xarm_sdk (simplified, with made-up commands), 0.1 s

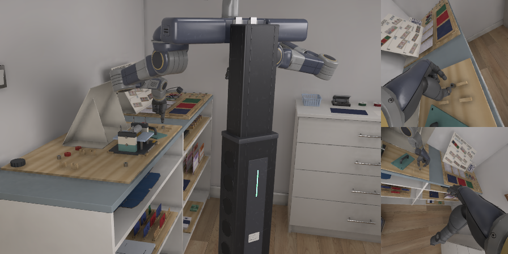R 390 -299 278, -1 0 -100, 94 34 -1, 96, tips 15 -25 115, 21 119 116, 4 119 117, -13 120 113, -28 116 93. L 630 0 59, 0 0 -100, -90 43 0, 12, tips 15 -28 124, 15 -66 126, 6 -44 74, -10 -40 66, -21 -39 60. Base. Camera -1162 776 569, 85 -45 -27, -46 -89 1
right.set_servo_cartesian([389.6, -299.5, 278.1, -179.6, -0.4, 110.2])
right.set_gripper_position(850)
right.move_thumb(15.4, -25.1, 115.4)
right.move_index(21.3, 119.0, 116.0)
right.move_middle(4.2, 119.4, 117.1)
right.move_ring(-12.9, 119.9, 113.4)
right.move_little(-28.3, 115.9, 93.1)
left.set_servo_cartesian([629.9, 0.1, 58.8, -180.0, 0.2, -115.5])
left.set_gripper_position(108)
left.move_thumb(15.1, -27.5, 124.3)
left.move_index(15.2, -65.8, 125.5)
left.move_middle(6.2, -43.6, 74.4)
left.move_ring(-10.0, -40.0, 66.1)
left.move_little(-21.4, -39.1, 59.6)
base.move(0.0, 0.0, 0.0)

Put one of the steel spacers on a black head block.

right.set_servo_cartesian([389.7, -299.5, 278.0, -179.6, -0.3, 110.2])
right.move_thumb(15.1, -25.7, 115.7)
right.move_index(21.4, 119.4, 115.7)
right.move_middle(4.2, 119.8, 117.0)
right.move_ring(-12.8, 119.5, 113.7)
right.move_little(-28.3, 115.9, 93.0)
left.set_servo_cartesian([629.9, 0.3, 56.0, -180.0, 0.3, -115.5])
left.set_gripper_position(112)
left.move_thumb(14.4, -27.3, 124.8)
left.move_index(14.9, -66.3, 125.6)
left.move_middle(6.4, -43.5, 74.0)
left.move_ring(-10.0, -40.1, 66.6)
left.move_little(-21.1, -39.1, 59.3)
